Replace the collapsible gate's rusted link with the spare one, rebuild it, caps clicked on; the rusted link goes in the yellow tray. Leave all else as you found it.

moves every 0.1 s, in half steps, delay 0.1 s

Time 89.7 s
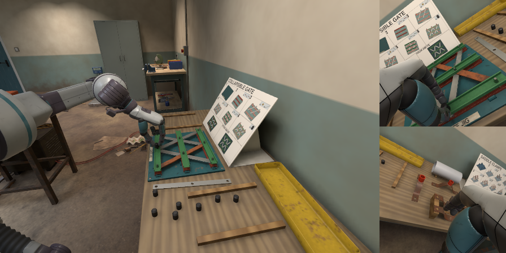C526 R451563262499600500599501484119t521486652i530630654m506630655e372537167 L462593403507600502402507483001t522458653i524428655m509446582e368551494

L500492500
L500492500t502483495i503518494m500499498
L500494500
L500496500
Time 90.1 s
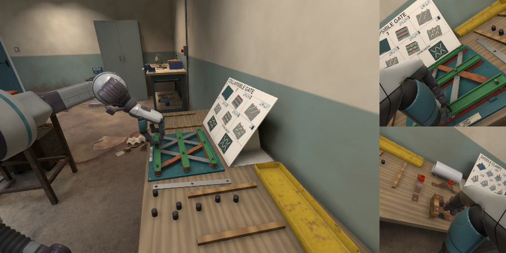C526 R451563262499600500599501484119t521486652i530630654m506630655e372537167 L461591403507600502402507483002t521459653i524428655m509445579e368551494

hold
hold
hold
L502492486t502485495i503516494
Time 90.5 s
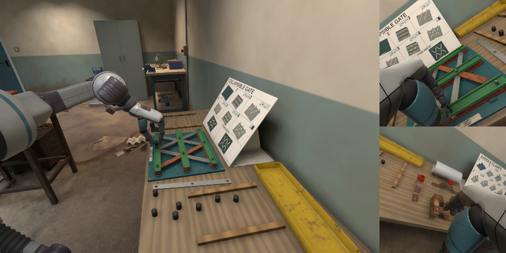C526 R451563262499600500599501484119t521486652i530630654m506630655e372537167 L461591403507600502402507483002t521459653i524429655m509445579e368551494

L506486469t502486496i503515495
L512488440i502514495
L517494413t502487496i502513495e592422460
L518498393i501512496e610410443
